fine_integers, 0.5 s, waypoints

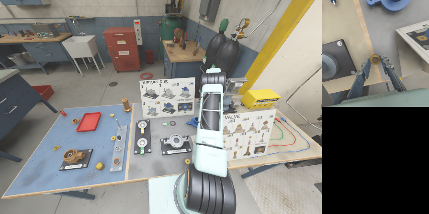R 628 -305 919, 0 0 -100, 0 100 0, 36. Base. Camera 1 125 1576, 69 -8 -72, -11 -99 0
62778,-30541,91903,58,31389,48,3575,0,0,0

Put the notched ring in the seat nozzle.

53496,-25397,99127,-94,31390,8,2512,-19,5,1
